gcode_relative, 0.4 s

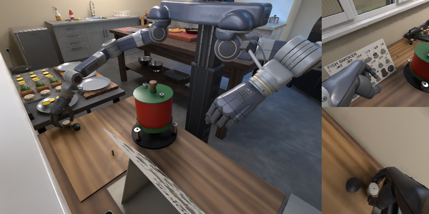R 653 -299 36, 0 0 -100, 99 17 0, 44, tips 15 17 124, 24 77 126, 6 77 125, -10 41 66, -21 39 60. L 368 348 282, -8 -36 -93, -98 20 0, 10, tips 15 -29 125, 16 -65 126, 6 -43 74, -10 -40 66, -22 -39 60. Base. Camera 741 526 582, -56 -61 -56, -74 67 0

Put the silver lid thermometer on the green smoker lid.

T1 G91 G1 X-0.1 Y0.2 Z-1.7 A0.0 B0.0 C0.0 S30.8
T1 M100 (thumb) 0.2 5.2 0.1
T1 M100 (index) 0.0 -6.6 0.0
T1 M100 (middle) 0.0 -6.8 0.0
T1 M100 (ring) 0.1 0.1 1.4
T2 G91 G1 X0.0 Y0.0 Z0.0 A0.0 B0.0 C0.0 S10.7
